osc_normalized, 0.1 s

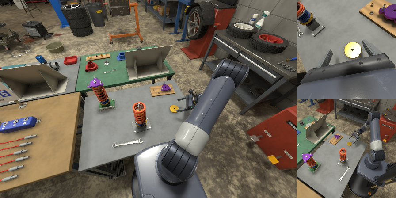R 430 -229 93, 37 65 -66, 87 -50 0, 99. Base. Head -16 52. Camera 14 132 802, 60 -17 -79, -27 -96 0

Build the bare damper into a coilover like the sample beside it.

[0.009, -0.034, -0.035, 0.000, 0.000, 0.000, -0.80, 0.000, 0.000, 0.000, 0.000, 0.000]
